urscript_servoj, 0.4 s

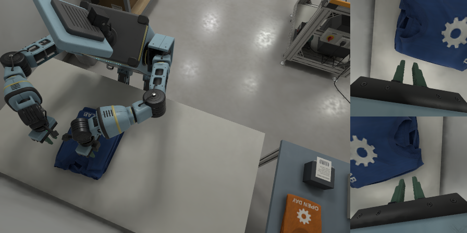R joints 135 20 -94 74 -86 89 -36, 628 -116 200, 18 -2 -98, 98 -2 18, 21. L joints 136 18 -96 72 -84 87 -37, 629 98 198, 17 0 -98, -98 1 -17, 20. Torso joints 364. Base. Camera 779 500 1159, -42 -8 -91, -28 96 4
servoj([2.3527, 0.3571, -1.6488, 1.2850, -1.4964, 1.5546, -0.6274]) # right
rq_move(207) # right
servoj([2.3663, 0.3154, -1.6797, 1.2528, -1.4593, 1.5221, -0.6469]) # left
rq_move(208) # left
set_torso([0.364])
set_base([0.000, 0.000, 0.0000])

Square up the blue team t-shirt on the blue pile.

servoj([2.3132, 0.3301, -1.6546, 1.2085, -1.5010, 1.5344, -0.6617]) # right
rq_move(201) # right
servoj([2.3257, 0.2908, -1.6850, 1.1817, -1.4593, 1.5074, -0.6788]) # left
rq_move(201) # left
